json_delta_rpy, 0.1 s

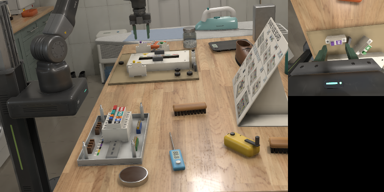R 413 465 971, 0 0 -100, 100 0 0, 57. Base. Camera 652 -1546 1460, -12 92 -38, 99 9 -10

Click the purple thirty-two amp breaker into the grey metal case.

{"arm": {"position": {"x": -0.1, "y": 0.0, "z": -4.7}, "rotation": {"roll": 0.3, "pitch": 0.4, "yaw": 0.5}}}
